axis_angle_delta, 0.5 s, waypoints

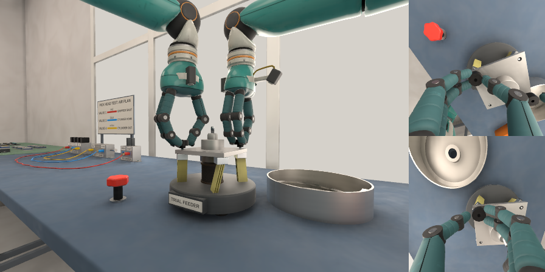R 589 -29 133, 0 -1 -100, -87 49 -1, 23, tips 0 -20 145, 12 21 146, -12 20 146. L 549 89 130, 0 -1 -100, 61 -79 0, 16, tips 0 17 145, 12 -17 146, -12 -16 146. Base. Camera 187 9 143, 99 10 -2, 10 -99 0

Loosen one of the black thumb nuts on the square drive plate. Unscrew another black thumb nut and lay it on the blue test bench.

right position: -0.1 -0.1 0.0; rotation: 0.01 0.00 -1.00 66.0; gripper: 2.1; thumb: 0.0 0.3 0.1; index: 0.0 0.1 0.0; middle: 0.0 0.0 0.1
left position: 0.1 0.2 0.0; rotation: 0.00 0.01 1.00 66.3; gripper: 0.1; thumb: 0.0 -0.4 -0.2; index: 0.0 0.2 -0.1; middle: 0.0 0.3 -0.1
base: 0.0 0.0 0.0
